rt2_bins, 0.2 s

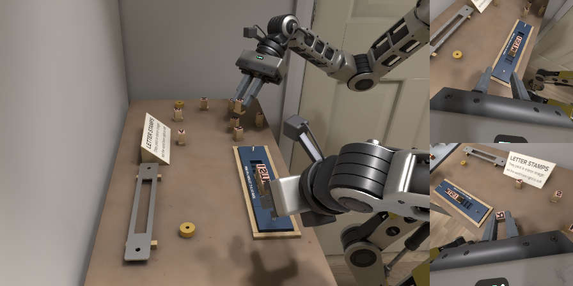R 505 -105 91, 40 60 -69, 83 -56 0, 17. L 420 247 88, 32 -64 -70, -89 -45 0, 40. Base. Camera 473 725 468, 10 -85 -51, -99 -13 2

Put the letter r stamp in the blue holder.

0 116 169 128 127 128 175 222 128 128 128 126 128 129 162 128 128 128
